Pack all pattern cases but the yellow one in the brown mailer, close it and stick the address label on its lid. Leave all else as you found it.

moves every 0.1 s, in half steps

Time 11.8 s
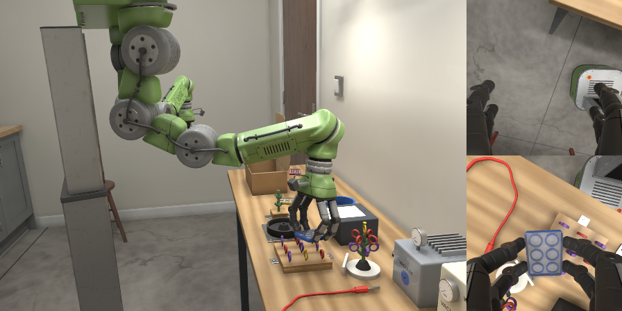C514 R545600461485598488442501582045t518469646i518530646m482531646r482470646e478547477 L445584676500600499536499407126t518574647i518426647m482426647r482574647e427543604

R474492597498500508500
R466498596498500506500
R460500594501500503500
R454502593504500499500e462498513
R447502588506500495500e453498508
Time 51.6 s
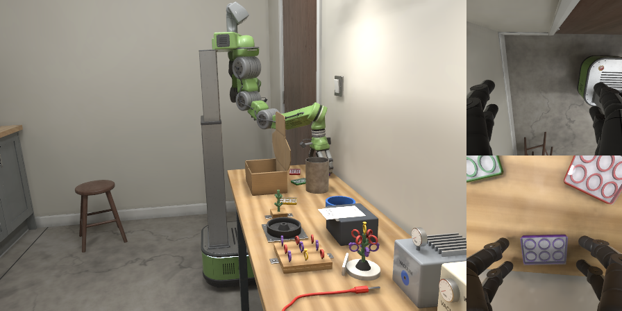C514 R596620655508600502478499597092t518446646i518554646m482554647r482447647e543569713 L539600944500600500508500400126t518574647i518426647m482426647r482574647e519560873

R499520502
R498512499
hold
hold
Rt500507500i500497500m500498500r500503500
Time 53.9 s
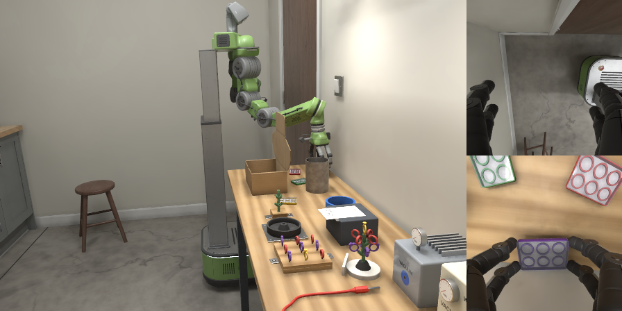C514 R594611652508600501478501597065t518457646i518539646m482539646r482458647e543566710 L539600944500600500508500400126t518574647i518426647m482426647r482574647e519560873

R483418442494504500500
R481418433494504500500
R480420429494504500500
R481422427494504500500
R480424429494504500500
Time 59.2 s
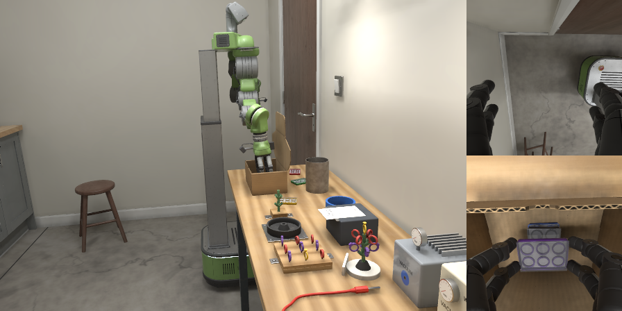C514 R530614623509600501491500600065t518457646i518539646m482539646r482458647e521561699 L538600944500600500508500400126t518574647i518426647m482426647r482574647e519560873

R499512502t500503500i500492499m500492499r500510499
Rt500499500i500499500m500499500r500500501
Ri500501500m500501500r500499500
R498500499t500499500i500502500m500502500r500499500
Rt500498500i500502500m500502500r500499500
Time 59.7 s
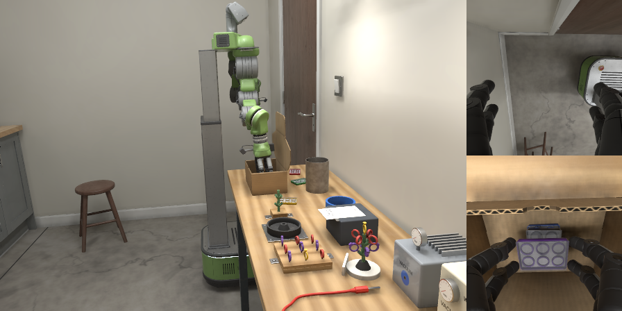C514 R530616623509600501491500600069t518455647i518541646m482541646r482456647e521562699 L538600944500600500508500400126t518574647i518426647m482426647r482574647e519560873

Rt500497500i500503500m500503500r500498500
Rt500495500i500508500m500508500r500495500
Rt500497500
hold
hold
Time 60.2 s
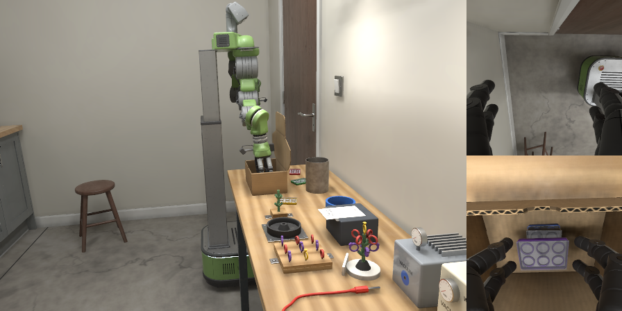C514 R530616623509600501491500600081t518451647i518548646m482548646r482451647e521562699 L538600944500600500508500400126t518574647i518426647m482426647r482574647e519560873

R500490500
R500472500
R498450499t500495500i500505500m500505500r500495499
R495428494t500490500i500511500m500511500r500490499
R494414479t500489500i500511500m500511500r500489500
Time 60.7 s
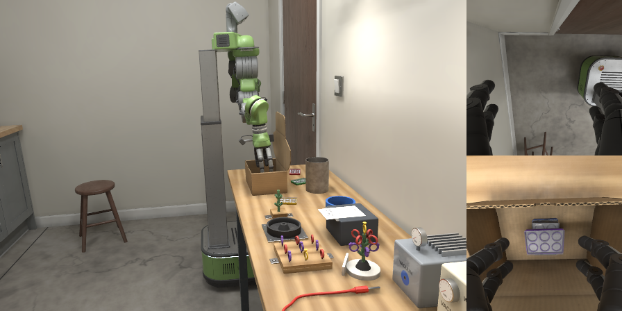C514 R529603622509600500491500600096t518444647i518556646m482556647r482444646e521558698 L538600944500600500508500400126t518574647i518426647m482426647r482574647e519560873

R492410458500504500500
R491414441498510499500
R495420429496514499500
R499424424496516499500m500501500
R504428421496518501500
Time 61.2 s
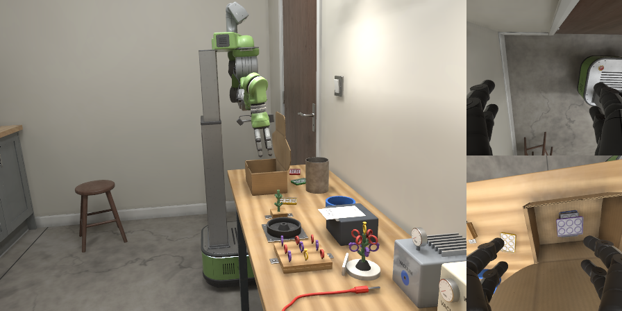C514 R528581604510600498502502600105t518439647i518560646m482561647r482439647e520541681 L538600944500600500508500400126t518574647i518426647m482426647r482574647e519560873

R511432419494522500500
R521434421494526498500
R532436424494530498500
R548440427492534498500
R568452444493540496500
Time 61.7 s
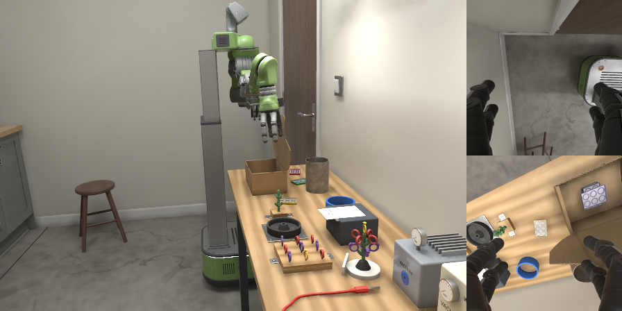C514 R538564583509599492530505595105t518439647i518560646m482561647r482439647e525522664 L538600944500600500508500400126t518574647i518426647m482426647r482574647e519560873

R588466467493544496500
R598486495495546496500
R599506525497542495500
R589522549501538496500
R576532564503534497500
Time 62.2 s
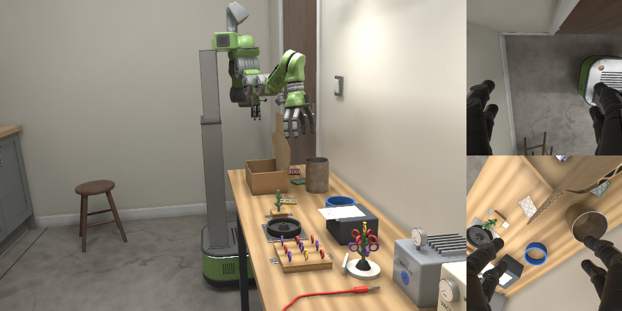C514 R563564587507599487565505576105t518439647i518560646m482561647r482439647e538524665 L539600944500600500508500400126t518574647i518426647m482426647r482574647e519560873

R566540571503530497500
R553548578504528499500
R541554582506526500500
R528560584505526497500
R512566583505524497500
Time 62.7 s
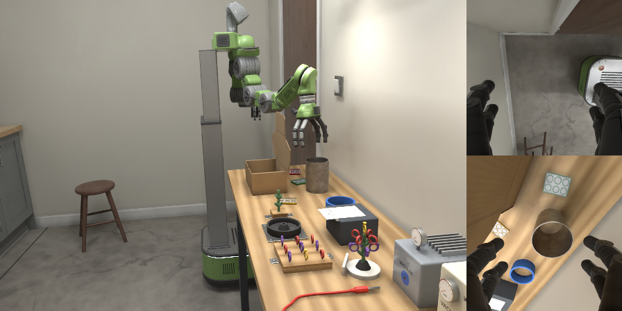C514 R575579609506599488583502556105t518439647i518560646m482561647r482439647e544545680 L539600944500600500508500400126t518574647i518426647m482426647r482574647e519560873

R498572581506522500500
R489574576506520500500
R482578572506520500500
R478580562506516500500
R479576548504512501500
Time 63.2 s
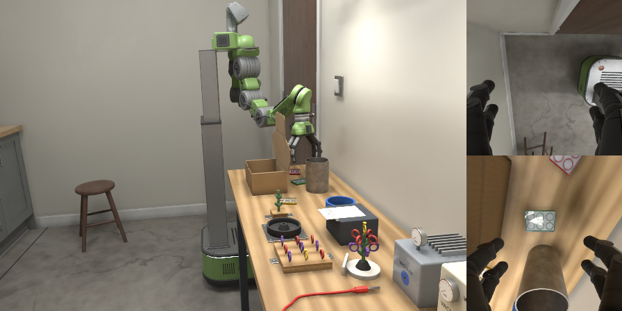C514 R571600628504600491591500541105t518439647i518560646m482561647r482439647e539564697 L539600944500600500508500400126t518574647i518426647m482426647r482574647e519560873

R483566533502508501500
R491550516
R496530507
hold
hold
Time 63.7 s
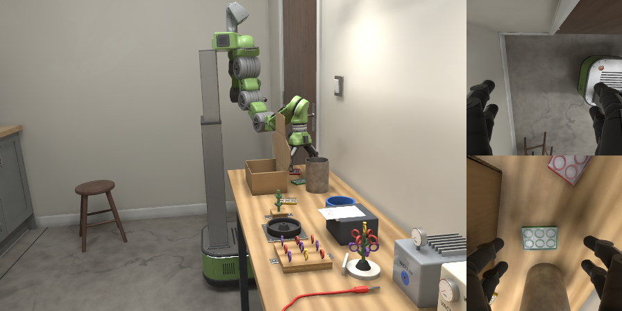C514 R570609631503600491592500538105t518439647i518560646m482561647r482439647e537571703 L539600944500600500508500400126t518574647i518426647m482426647r482574647e519560873

R498498499
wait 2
R498514499
R498528499
R496536499502502501500
R497536497
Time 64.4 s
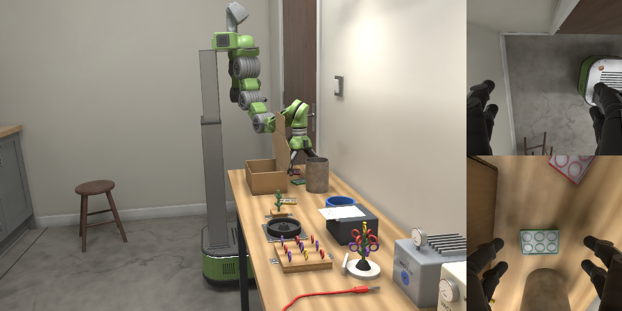C514 R569614631503600492592500538105t518439647i518560646m482561647r482439647e537573703 L539600944500600500508500400126t518574647i518426647m482426647r482574647e519560873

R499534497
R498530499
R500526500
R501522498
hold
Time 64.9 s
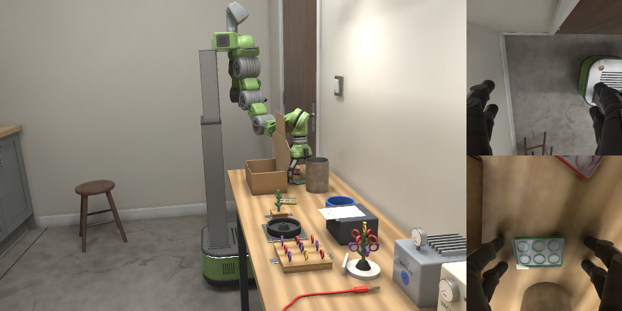C514 R570623630503600492593500538105t518439647i518560646m482561647r482439647e536575704 L539600944500600500508500400126t518574647i518426647m482426647r482574647e519560873

R498502499
hold
Rt500506500i500493500m500494500r500505500
Rt500512500i500487500m500489500r500511500
Rt500511500i500487501m500488500r500511500
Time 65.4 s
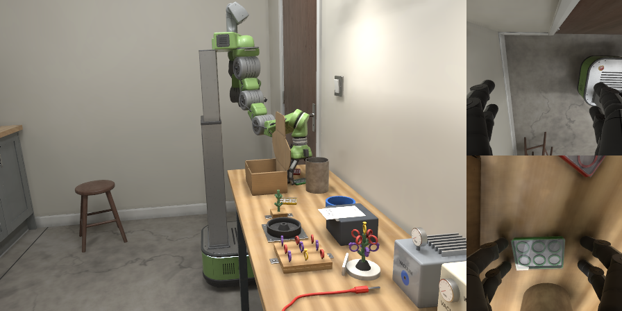C514 R570623630503600492593500538090t518447647i518553646m482553647r482446647e536575704 L539600944500600500508500400126t518574647i518426647m482426647r482574647e519560873

Rt500508500i500486501m500488500r500511500
Ri500487501m500488500r500512500
Rt500504500i500489500m500495500r500510500
Rt500506500i500495500m500495500r500505500
Rt500508500i500495500r500501500
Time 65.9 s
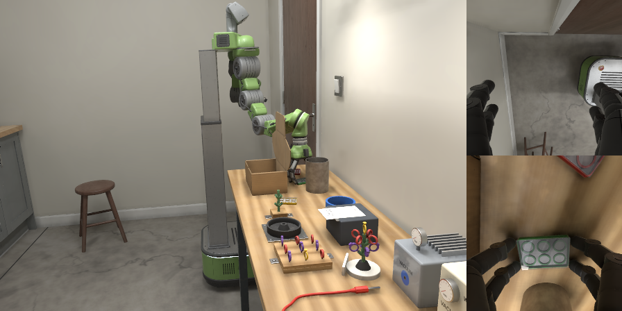C514 R570623630503600492593500538070t518456647i518543647m482542647r482458647e536575704 L539600944500600500508500400126t518574647i518426647m482426647r482574647e519560873

Rt500498500i500495500m500495500r500505500
Rt500501500i500488499m500488499r500512499
Rt500506499i500482497m500481497r500518497
Rr500518497
Ri500485498r500519497
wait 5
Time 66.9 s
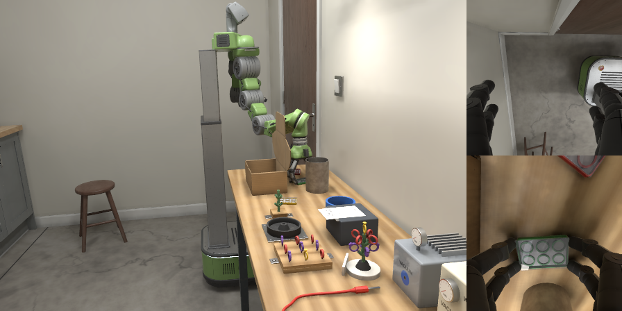C514 R570623630503600492593500538065t518457646i518538646m482540646r482459647e536575704 L539600944500600500508500400126t518574647i518426647m482426647r482574647e519560873

R497484501
R498468508
R501452523503498497500
R505446545506494494500
R506448567509486492500
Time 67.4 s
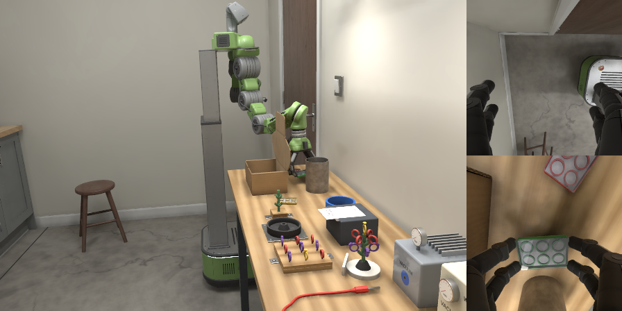C514 R570614636506600494592497539065t518457646i518538646m482540646r482459647e536574706 L539600944500600500508500400126t518574647i518426647m482426647r482574647e519560873

R507458586511480491500
R504470594514476490500
R499476596514476488500
R493480596513474485500
R486484598513472485500
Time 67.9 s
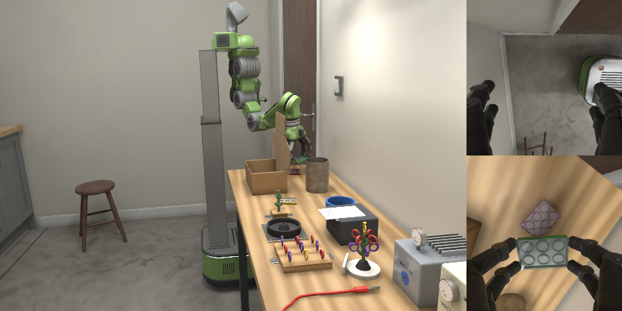C514 R571605661516598506580483557065t518457646i518538646m482540646r482459647e529573721 L539600944500600500508500400126t518574647i518426647m482426647r482574647e519560873

R476488595511468487500
R465488592508466488500
R450490585504462489500
R438494577499458491500
R426496563492456498500
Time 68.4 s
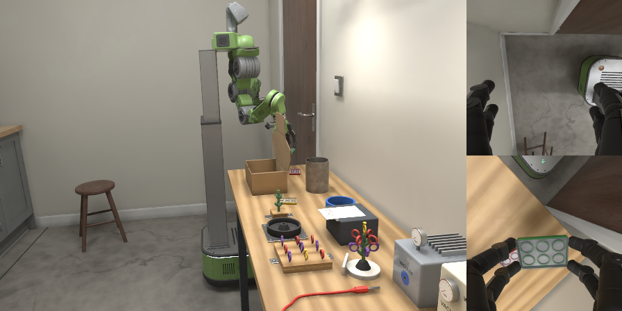C514 R560602685523596516555473579065t518457646i518538646m482540646r482459647e519566742 L538600944500600500508500400126t518574647i518426647m482426647r482574647e519560873

R414498546489452503500
R411502524482450509500
R412504500479452514500
R416506474480454517500e505494516
R422506455482456517500e510506495
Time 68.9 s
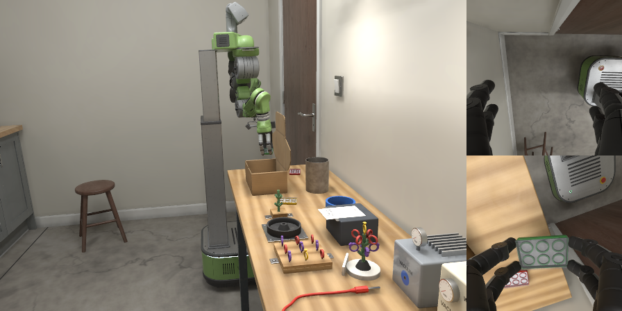C514 R537603689510599507517491598065t518457646i518538646m482540646r482459647e516560757 L538600944500600500508500400126t518574647i518426647m482426647r482574647e519560873

R436504444484462516500e512506476
R450500440490470512500e509506465
R465498451496480507500e508510463 Le500498500
R477498466496488505500
R489498482
